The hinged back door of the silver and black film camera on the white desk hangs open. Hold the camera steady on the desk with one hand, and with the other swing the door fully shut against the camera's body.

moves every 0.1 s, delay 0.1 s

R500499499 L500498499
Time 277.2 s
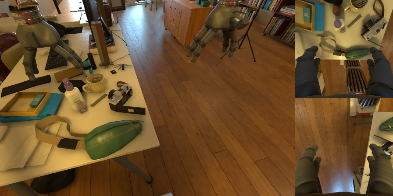C546 R557561363500600500403500475126t518426647i518574647m482574647r482426647e615514306 L425566345500600500597500525126t518574647i518426647m482426647r482574647e382524277

R492501496501497500500t500504500i500496500m500496500r500504500 L504501503500497500500t500496500i500504500m500504500r500496500
R479505492501492501500t500507500i500493500m500493500r500507500 L509506510501493499500t500493500i500508500m500508500r500492500
R467510489501486502500t500510500i500491500m500491500r500509500 L514512516502489498500t500490500i500510500m500510500r500490500
R458514486502483502500t500510500i500490500m500490500r500510500 L517516520502486498500t500490500i500510500m500510500r500490500
R454517484502482502500t500508500i500490500m500490500r500510500 L519518522502485498500t500491500i500510500m500510500r500490500
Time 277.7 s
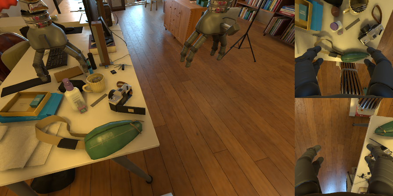C546 R547565360498600501408499461113t518435647i518565647m482565647r482435647e612515308 L429570350502600502593498536113t518565647i518436647m482436647r482564647e385525280

R453517483502481503500t500506500i500489500m500489500r500511500e480499514 L519519522502485498500t500494500i500510500m500510500r500490500
R453519483502481503500t500505500i500489500m500489500r500511500 L519520521503484498500t500495500i500504500m500504500r500496500
R454520484502481503500t500506500i500489500m500489500r500511500 L518521520503484498500t500494500i500504500m500504500r500496500
R455522484502481503500t500507500i500489500m500489500r500511500 L517521520503485498500t500500501i500508500m500508500r500492500
R455523484502480503500t500508500i500489500m500489500r500511500 L517524520502484498500t500488501i500528499m500528499r500472499
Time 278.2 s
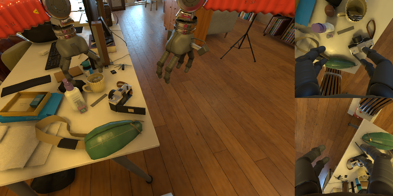C546 R521575352494600504427498432086t518446647i518548647m482548647r482452647e602515316 L439581362504600506579493561092t518554647i518446647m482446647r482554647e394530287

R456525485502480503500t500508500i500489500m500489500r500511500 L517524518502484498500t500501500i500501500m500501500r500499500
R458526486502481503500t500508500i500489500m500489500r500511500 L515525517503485498500t500500499i500493500m500493500r500507500
R459528486502481503500t500508500i500489500m500489500r500511500e471511514 L515526516503485498500
R460530486503481503500t500508500i500488500m500488500r500512500e469512513 L514528515503484498500t500500499
R465529488502483503500t500509500i500488500m500488500r500512500e473513511 L512525513502486498500
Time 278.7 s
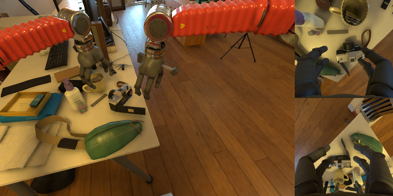C546 R498590344488599504456498410056t518459647i518532647m482532647r482468647e587521324 L448596372506599511557488581087t518552647i518450647m482450647r482550647e404538293

R475523491501487502500t500510499i500488499m500488499r500512499 L508520509502489499500
R485514494501492502500t500511500i500488500m500488500r500512500 L505511505502493499500
R494506496501496501500t500511500i500488500m500488500r500512500 L503505501501497500500
R499500499t500511500i500495500m500495500r500505500
Rt500511500i500495500m500495500r500505500
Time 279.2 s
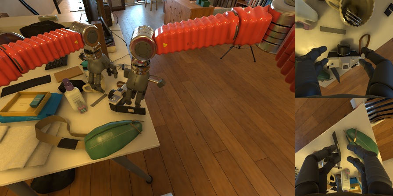C546 R488599341485599503472499404022t518476647i518514647m482514647r482486647e577526328 L451604376506599514545485588087t518552647i518449647m482449647r482551647e409543295

Rt500511500
Rt500503499i500493498m500493498r500507498
R501498499t500513494i500479490m500479490r500521490 L500497499
R501497498t500503500i500501500m500501500r500499500 L500496498
Rt500503499i500497499m500495498r500505498
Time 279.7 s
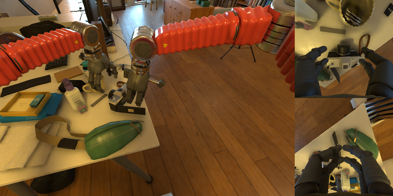C546 R488599341485599503472499404000t518490644i518502643m482506645r482494645e577526328 L451604376506599514545485588087t518552647i518449647m482449647r482551647e409543295

R500497499t500503499i500498499m500494497r500506497
Rt500500501i500505502m500503501r500497501
Rt500499502
R501501499 L501501500t500495500i500501499m500501499r500499499
R501509500m500502501r500498501 L501511501t500491500i500504500m500504500r500496500
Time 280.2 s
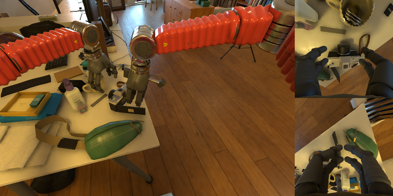C546 R488599341485599503472499404003t518490646i518509646m482509646r482491646e577525328 L451603376506599514545485588087t518552646i518449647m482449647r482551647e408542295

R502517500 L502523502t500489500i500508500m500508500r500492500
R501522500 L502529503t500491500i500510500m500510500r500490500
R501522500 L502530503i500511500m500511500r500489500
R501523499 L503530503t500496500i500511500m500511500r500489500
R500522499 L502529503500499500500t500496500i500505500m500505500r500495500
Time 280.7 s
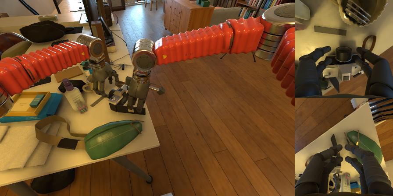C546 R489609342485599503472499404004t518489647i518510647m482510647r482490647e577530329 L451617377506599513545485588062t518539647i518461647m482461647r482539647e412549296

R500517499 L502523503t500496500i500505500m500505500r500495500
R500511499 L501514502t500495500i500504500m500504500r500496500
R500505499 L501506500i500507499m500507499r500493499
Lt500488497i500519495m500521495r500480495
Lt500481494i500529490m500533490r500468490
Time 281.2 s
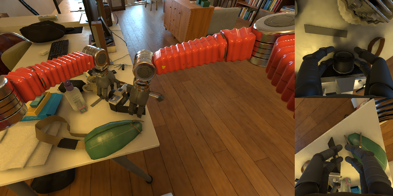C546 R489617341485599503472499404004t518489647i518510647m482510647r482490647e576535329 L452626379506599513545486588046t518532646i518470646m482464647r482535647e416554297

Lt500485495i500521493m500530491r500471491
Lt500509503i500485504m500504500r500497500
Lt500515505r500497501
Lm500505500
Lm500506500r500495501
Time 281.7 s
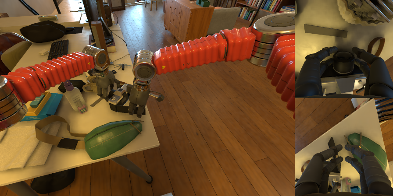C546 R489617341485599503472499404004t518489647i518510647m482510647r482490647e576535329 L452626379506599513545485588040t518529646i518473646m482464647r482535647e416554296

R501505500500499500500 Lm500507500r500494500
R501516500 Lm500508499r500493499
R501518504501500501500 Lr500492499
R502509510501501503500 Lm500509499
R503501519501502507500e511503498 Lm500510499r500491498
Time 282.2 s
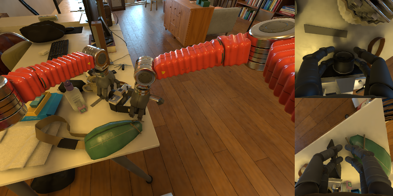C546 R489622344483598504472499404004t518489647i518510647m482510647r482490647e576539329 L452626379506599513545485588047t518531647i518469646m482465647r482535647e416554296

R504500526501503510500
R502501530502504511500 Lm500511498r500490498
R497501531502504511500 Lm500511498
R491502531502503511500 Lm500512498r500489498
R487503530502503511500 Lm500513498
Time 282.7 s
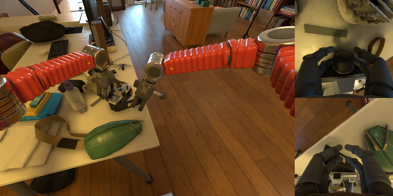C546 R489623357467594507467496406004t518489647i518510647m482510647r482490647e582542328 L452626378506599513545485588047t518531647i518469646m482465647r482535647e416554296

R485503525502503510500 Lr500488498
R485503519501503509500 Lm500514498
R486502513501503507500 Lr500487498
R490501509501502505500 Lm500515497
R493500505501501504500 Lm500516497r500486497
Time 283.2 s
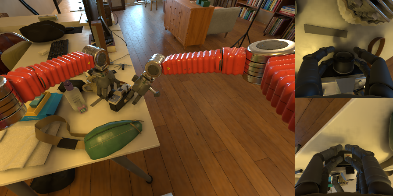C546 R481625369454588511463492407004t518489647i518510647m482510647r482490647e579549328 L452626378506599513545486588047t518531647i518469646m482465647r482535647e416554296

R495500503501501503500
R497500501 Lm500517497r500485497
R497499500
Rr500498501 Lm500518496r500484497
hold
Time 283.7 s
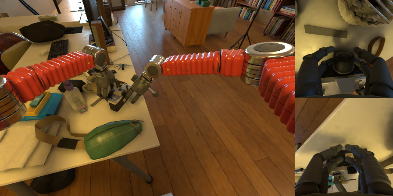C546 R479626370451586512462492408004t518489647i518510647m482510647r482491646e579551328 L452626379505599513544486588047t518531647i518469646m482465647r482535647e416554296

Rr500497501 Lt500501500i500498500
R501495497t500496500i500504500m500504500r500493501 Lt500505500i500495500m500514497r500487497
R506490495t500493500i500508500m500507500r500488501 Lt500508500i500492500m500510497r500491498
R513484494t500490500i500510500m500510500r500486501 Lt500510500i500490500m500506498r500496498
R518479492t500490500i500511500m500511500r500489500 Lt500511500i500489500m500500499r500502499
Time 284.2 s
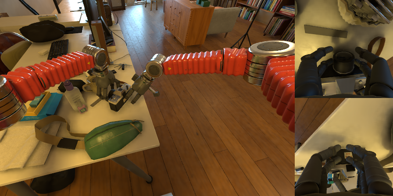C546 R481623369451586512463492408014t518484647i518515647m482515647r482483647e580550328 L452626378506599513544485588058t518537647i518463646m482465646r482535646e416554296

R519474491t500489500i500512500m500512500r500491500e522483494 L501494498t500511500i500488500m500495500r500507500
R518474492t500489500i500512500m500512500r500491500 L500489498t500511500i500488500m500488501r500513501
R517473493t500489500i500512500m500512500r500490500 L498477497t500511500i500488500m500482501r500518501
R515474493t500489500i500512500m500512500r500489500 L498465494500500499500t500511500i500489500m500480500r500519500
R514472493t500489500i500512500m500512500r500489500 L497456493t500510500i500490500m500484500r500515500
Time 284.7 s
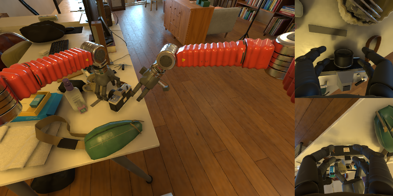C546 R490611366451586513462492408049t518467647i518532647m482532647r482468647e591543325 L452620378506599514545485588094t518555647i518445647m482450647r482551647e414552296

R514471493t500489500i500511500m500512500r500489500 L497454493t500506500m500490499
R513473494m500508500 L498457494
R510478496 L499463494
R505486497i500502500 L499475495
R502493498 L499488498
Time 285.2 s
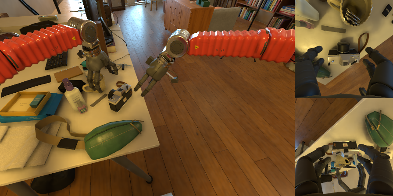C546 R496599363451586513462492408074t518454647i518545647m482545647r482455647e599537322 L451599375506599514544485588109t518563647i518437647m482437646r482562647e408541295

L501497499500501500500
hold
hold
hold
hold
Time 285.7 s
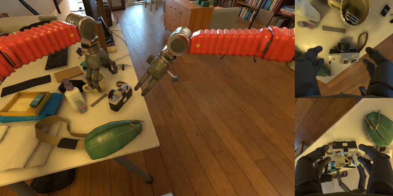C546 R497598363451586512463492408075t518454647i518545647m482545647r482455647e599536321 L451598374506599514545485588110t518563647i518437647m482437646r482562647e407540295

hold
hold
L500498499
hold
hold
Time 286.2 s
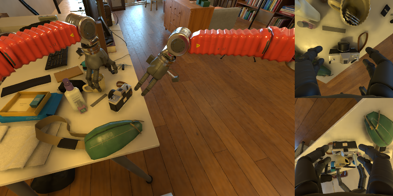C546 R497598363451586512463492408075t518454647i518545647m482545647r482455647e599537321 L451598374507599514545485588110t518563647i518437647m482437646r482562647e407540294

hold
hold
hold
hold
hold
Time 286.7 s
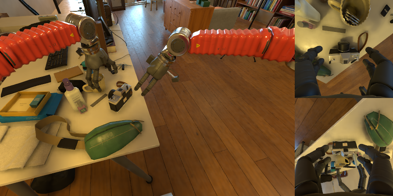C546 R497598363451586512463492408075t518454647i518545647m482545647r482455647e599537321 L451598374507599514545485588110t518563647i518437647m482437646r482562647e407540294

done
